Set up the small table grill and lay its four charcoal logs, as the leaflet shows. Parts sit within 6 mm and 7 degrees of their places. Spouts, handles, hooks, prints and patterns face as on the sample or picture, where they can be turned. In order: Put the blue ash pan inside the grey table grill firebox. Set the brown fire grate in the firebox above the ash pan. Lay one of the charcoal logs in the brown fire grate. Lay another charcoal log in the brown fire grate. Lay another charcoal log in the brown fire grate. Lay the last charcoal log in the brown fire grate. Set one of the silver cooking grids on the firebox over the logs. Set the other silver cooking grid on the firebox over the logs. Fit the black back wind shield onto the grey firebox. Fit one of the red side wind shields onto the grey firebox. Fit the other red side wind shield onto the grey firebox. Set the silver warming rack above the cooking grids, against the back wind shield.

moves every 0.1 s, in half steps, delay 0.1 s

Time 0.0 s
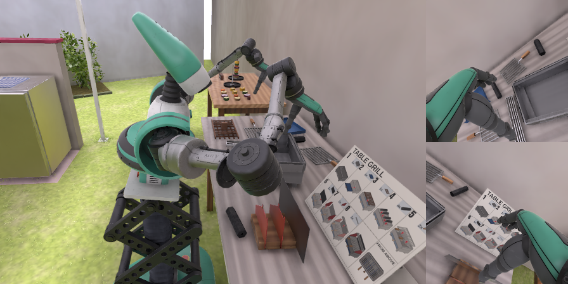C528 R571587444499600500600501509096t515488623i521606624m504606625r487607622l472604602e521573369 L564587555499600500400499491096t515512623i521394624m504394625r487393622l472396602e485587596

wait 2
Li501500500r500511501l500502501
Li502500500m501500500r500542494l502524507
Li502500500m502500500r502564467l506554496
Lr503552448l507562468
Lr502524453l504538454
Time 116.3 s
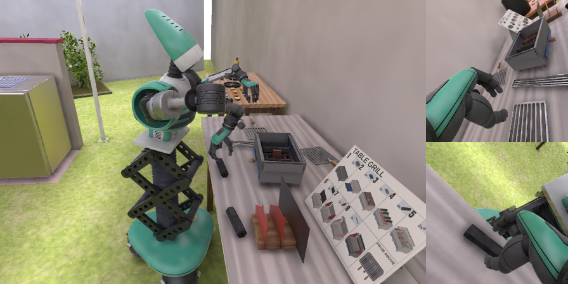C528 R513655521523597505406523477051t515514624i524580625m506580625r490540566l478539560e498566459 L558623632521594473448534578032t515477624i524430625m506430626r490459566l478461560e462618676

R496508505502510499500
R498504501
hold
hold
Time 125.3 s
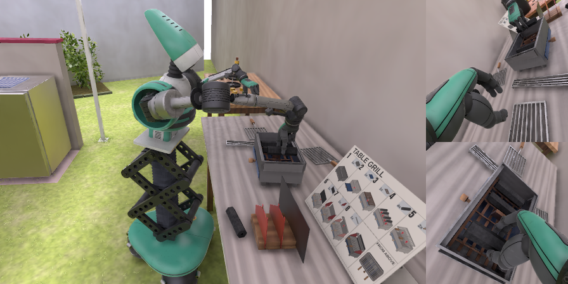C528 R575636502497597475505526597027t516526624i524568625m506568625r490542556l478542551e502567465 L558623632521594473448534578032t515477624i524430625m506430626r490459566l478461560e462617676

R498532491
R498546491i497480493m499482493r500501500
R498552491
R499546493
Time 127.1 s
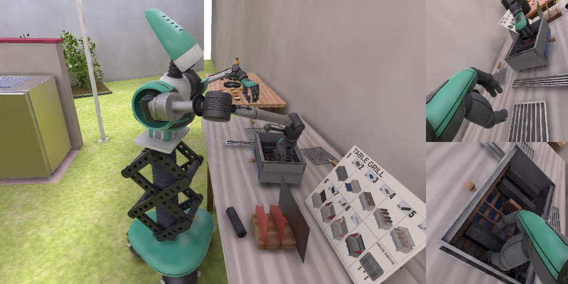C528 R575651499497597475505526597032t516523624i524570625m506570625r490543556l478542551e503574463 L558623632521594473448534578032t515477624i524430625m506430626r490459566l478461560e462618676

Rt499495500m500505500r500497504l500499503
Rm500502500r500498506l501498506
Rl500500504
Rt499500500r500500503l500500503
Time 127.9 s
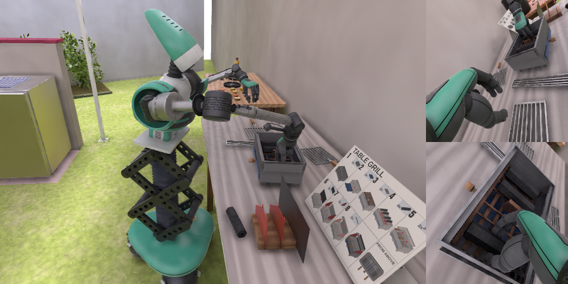C528 R575650499497597474505526597041t515519624i524575625m506575625r490540564l478540558e503573463 L558623631521594473448534578032t515477624i524430625m506430626r490459566l478461560e462618676

R500454513
R501446514
R501444514l501499501
R500452513e500474513
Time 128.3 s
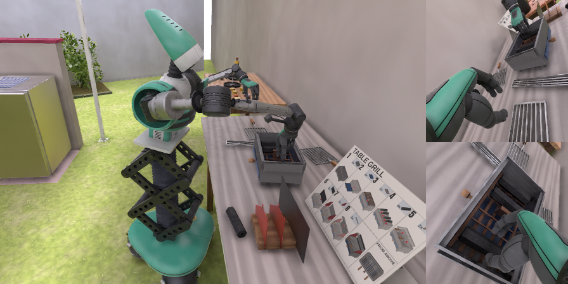C528 R575641502497597474505526597041t515519624i524574625m506575625r490540566l478540559e503569464 L558623632521594473448534578032t515477624i524430625m506430626r490459566l478461560e462617676

R500466510
R501480504
hold
hold
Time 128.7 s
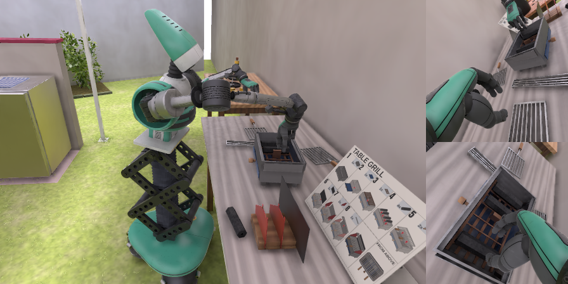C528 R575633504497597475505526597041t515519624i524574625m506575625r490540566l479539560e502565466 L558623632521594473448534578032t515477624i524430625m506430626r490459566l478461560e462618676

hold
R496500495501502502500t500495500i500506500m500505500
R493498491503504500500
R484498479504510499500
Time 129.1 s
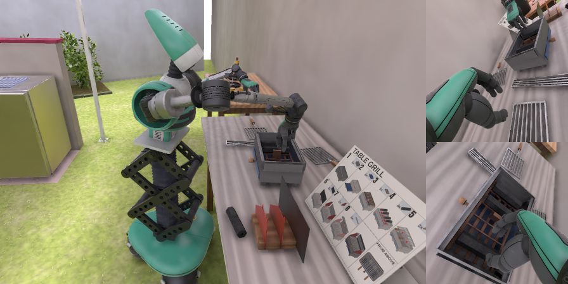C528 R575633503496597475505525597045t514517624i524577625m507577625r490540566l479539560e502565466 L558623632521594473448535578032t515477624i524430625m506430626r490459566l478461560e462618676

R477496467506516498500
R469494453509522498500
R463494445512526499500
R459494441513528497500
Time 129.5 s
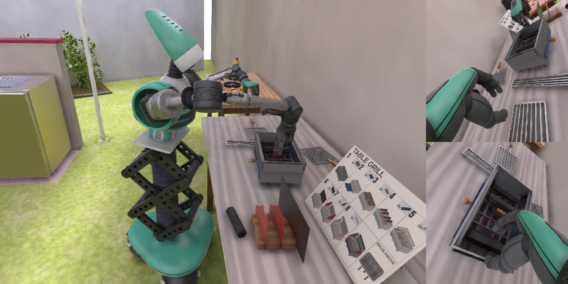C528 R569632496495598481519520596051t514514624i524580625m507580625r490540566l479539560e495564457 L559623632521594473448535578032t515477624i524430625m506430626r490459566l478461560e462618676

R456496440512528496500
R456498440512528496500e425518436
R456500440512530496500e420536436
R456504440511530494500e415540442
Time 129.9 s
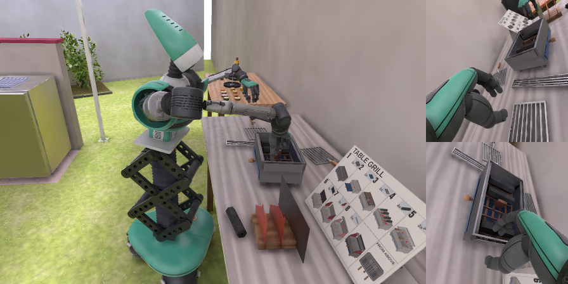C528 R560632483495599491539510591051t514514624i524580625m507580625r490540566l479539560e480565443 L558623632521594473448535578032t515477624i524430625m506430626r490459566l478461560e462618676

R456512440511528494500
R458516442511528494500e419542461
R458518442509528493500e413548466
R455520441509528493500e413542476
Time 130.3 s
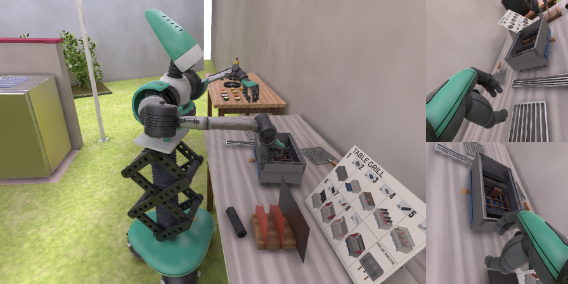C528 R551634471499600500559501581051t514514624i524580625m507580625r490540566l479539560e461574432 L559623631521594473448535578032t515477624i524430625m506430626r490459566l478461560e462618676

R454522440509530493500e414542483
R456522440509530493500e411548490
R456524440508528491500
R456522440507528489500
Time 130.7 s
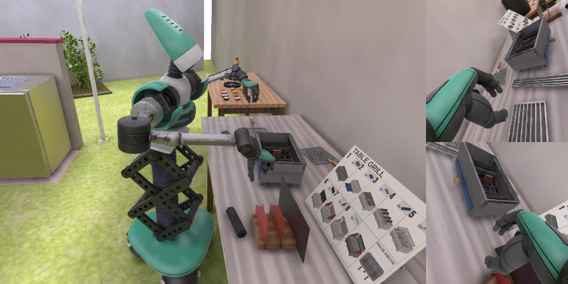C528 R541639458506600506575491566051t514514624i524580625m507580625r490540566l479539560e442584429 L558624632521594473448534578032t515477624i524430625m506430626r490459566l478461560e462618676

R455522441507528489500
R454526444507528489500
R456530443505530491500
R456534443505528491500
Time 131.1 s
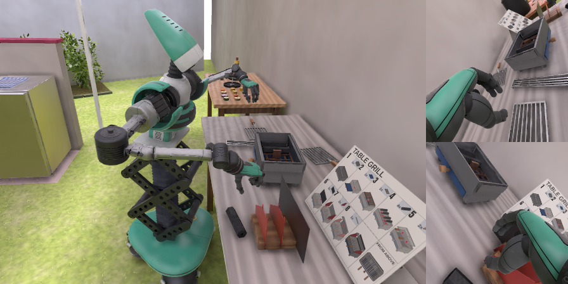C528 R532645446516598509586481547051t514514624i524580625m507580625r490540566l479539560e424595431 L558623631521594473448535578032t515477624i524430625m506430626r490459566l478461560e462618676

R458540446504526489500
R465542454503524490500
R472536464502518493500
R482526476502512496500
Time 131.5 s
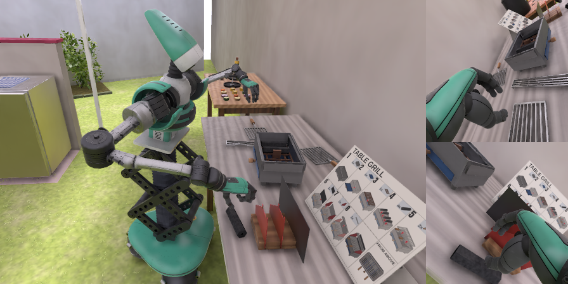C528 R523653435525597508592474530051t514514624i524580625m507580625r490540566l479539560e410601437 L558623631521594473448535578032t515477624i524430625m506430626r490459566l478461560e462618676

R489518486500508497500
hold
R499502498
hold
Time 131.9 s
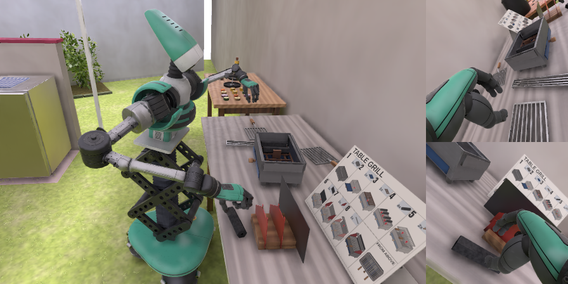C528 R521656433527596508593472525051t514514624i524580625m507580625r490540566l479539560e407603439 L558623632521594473448534578032t515477624i524430625m506430626r490459566l478461560e462618676

hold
R500508500
R497520500e506488495
R496532501498500501500e508486494
R496540501498498501500e511484491
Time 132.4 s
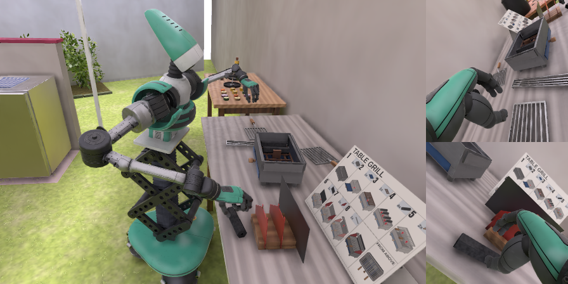C528 R521659432527596507593472525051t514514624i524580625m507580625r490540566l479539560e407602439 L558623631521594473448535578032t515477624i524430625m506430626r490459566l478461560e462618676

R497540500e513484490
R500534500e515488491
R502526499e512492493
R500520500e511494494
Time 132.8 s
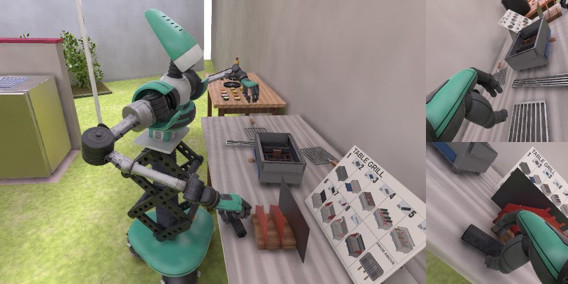C528 R521667433526596507593473526051t514514624i524580625m507580625r490540566l479539560e410599437 L558623631521594473448534578032t515477624i524430625m506430626r490459566l478461560e462618676

R498516501e505494496
R500510500e505492496
Re503494498
Rt500499500
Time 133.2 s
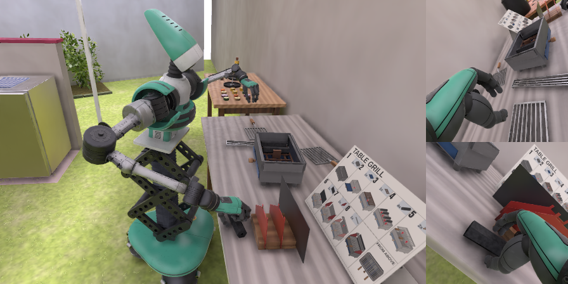C528 R521670433526596507593473526051t515514624i524580625m507580625r490540566l479539560e412597436 L558623632521594473448535578032t515477624i524430625m506430626r490459566l478461560e462618676

hold
R500504500
Rt500503500i500497500m500497500
Rt500505500i500495500m500495500
Ri500495500m500495500
Rt500504500i500495500m500495500
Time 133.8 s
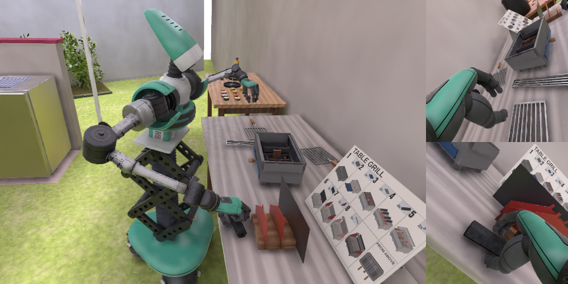C528 R520670432526596507593473526047t515516624i524578625m506577625r490540566l479539560e412597436 L558623632521594473448535578032t515477624i524430625m506430626r490459566l478461560e462617676

Rt500504500i500495500m500495500
Ri500495500m500495500
Rt500503500i500495500m500495500
Rt500503500i500495500m500495500
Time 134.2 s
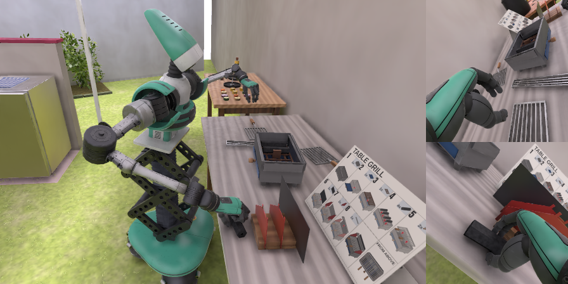C528 R521670432526596507593473526036t515520624i524571625m506571625r490540566l479539560e412597436 L558623632521594473448535578032t515477624i524430625m506430626r490459566l478461560e462617676

Rt500503500i500495500m500495500
Rt500499500i500495500m500499500
Rt501513498i499494499m500494498r500500499l500500499
Rt502528492i498488496m499488494r500500497l500500497
